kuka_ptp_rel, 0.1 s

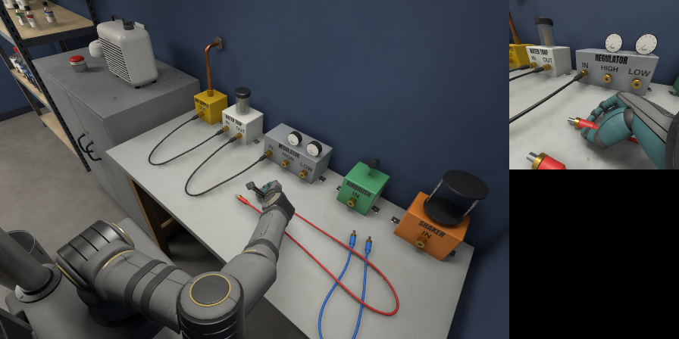R joints 82 75 73 110 -39 23 6, 510 -23 9, -1 67 -74, 100 1 0, 2, tips 15 29 103, 17 50 103, 5 37 58. Torso joints 465. Base. Camera 58 -369 651, 56 46 -69, 66 -75 3

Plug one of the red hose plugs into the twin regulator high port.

PTP_REL {A1 0.04, A2 -0.14, A3 0.16, A4 0.01, A5 0.09, A6 0.11, A7 0.09}
GRIP(0.0)
